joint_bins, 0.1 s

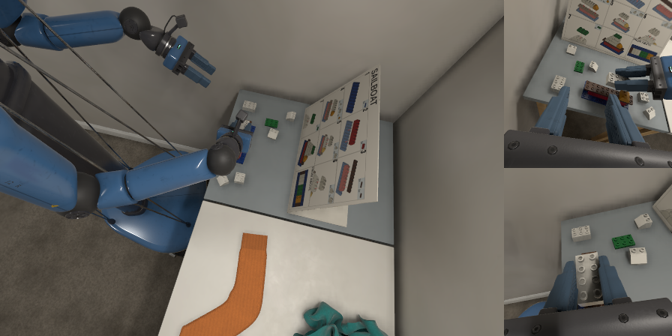R joints -12 -10 105 50 -65 114, 434 16 862, 31 77 -55, 93 -37 0, 31. L joints 0 -45 141 25 -44 157, 339 148 950, 77 -30 -56, -29 -95 12, 50. Torso joints 695. Base. Camera 387 -413 1512, 9 40 -91, 99 -11 5

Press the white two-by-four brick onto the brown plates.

127 127 127 128 130 127 0 129 127 128 129 128 127 135 128 128 128 128
